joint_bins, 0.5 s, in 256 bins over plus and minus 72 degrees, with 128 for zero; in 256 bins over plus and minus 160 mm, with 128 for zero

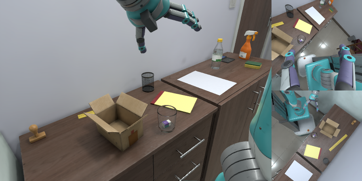R joints 10 -7 89 -113 153 92, 205 -183 425, -45 -61 -65, -88 18 43, 106, tips 0 -63 122, 10 62 123, -10 62 123. Torso joints 513. Camera 249 196 503, 8 -87 -49, -100 -5 -7

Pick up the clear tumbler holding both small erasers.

156 111 143 186 69 135 255 128 128 128 128 128 128 128 128 128 128
